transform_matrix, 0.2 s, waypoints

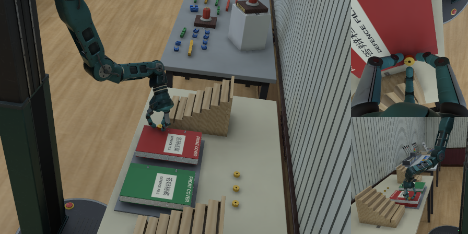R 363 207 821, -1 0 -100, -65 76 1, 33, tips 0 -25 152, 22 12 153, -21 12 152. Base. Camera 603 -1264 1900, -10 82 -57, 99 16 6
matrix: -0.758 -0.652 -0.011 0.363 -0.653 0.758 0.004 0.207 0.006 0.011 -1.000 0.821; gripper: 0.033; thumb: 0.000 -0.025 0.152; index: 0.022 0.012 0.153; middle: -0.021 0.012 0.152
base: 0.000 0.000 0.000

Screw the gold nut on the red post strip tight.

matrix: 0.053 -0.999 -0.006 0.363 -0.999 -0.053 0.003 0.206 -0.003 0.006 -1.000 0.821; gripper: 0.032; thumb: 0.000 -0.024 0.152; middle: -0.021 0.013 0.152
base: 0.000 0.000 0.001
